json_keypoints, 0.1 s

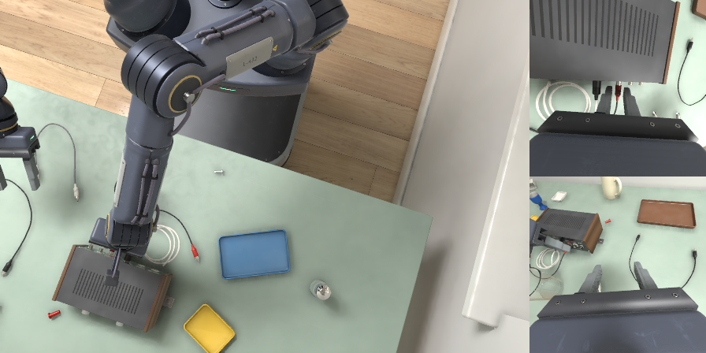R 500 -301 138, 74 19 -64, 25 -97 0, 58. L 579 -96 49, 25 -35 -90, -7 -94 34, 20. Base. Camera 494 221 1082, -14 -3 -99, -25 97 1
{"right": {"points": [411.5, -324.4, 215.2, 490.6, -263.4, 137.9, 510.0, -339.4, 137.6]}, "left": {"points": [548.8, -54.4, 158.0, 577.4, -114.7, 56.3, 580.0, -77.3, 42.7]}, "base": [0.0, 0.0, 0.000]}

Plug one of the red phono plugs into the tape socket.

{"right": {"points": [411.8, -324.4, 215.0, 490.8, -263.5, 137.7, 510.2, -339.5, 137.4]}, "left": {"points": [545.9, -53.3, 163.7, 574.6, -113.5, 62.0, 577.2, -76.1, 48.4]}, "base": [0.2, -0.1, 0.000]}
